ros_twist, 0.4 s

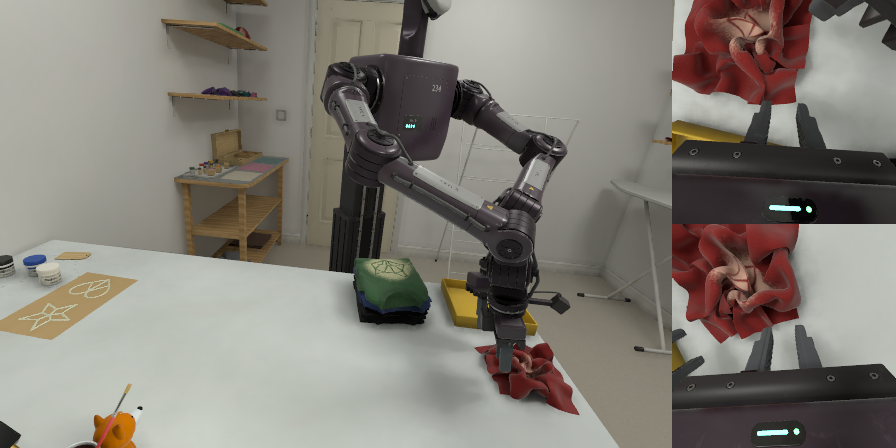R 575 -98 73, 9 16 -98, 70 -71 -5, 25. L 481 -17 73, 20 -9 -97, -43 -90 0, 29. Base. Camera 871 -714 548, -80 50 -34, 51 86 7

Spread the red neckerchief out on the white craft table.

right_twist: {linear: {x: 0.004, y: 0.000, z: -0.013}, angular: {x: 0.00, y: 0.00, z: 0.00}}
right_gripper: {position: 0.025}
left_twist: {linear: {x: 0.003, y: -0.001, z: -0.014}, angular: {x: 0.00, y: 0.00, z: 0.00}}
left_gripper: {position: 0.029}
cmd_vel: {linear: {x: 0.000, y: 0.000}, angular: {z: 0.000}}
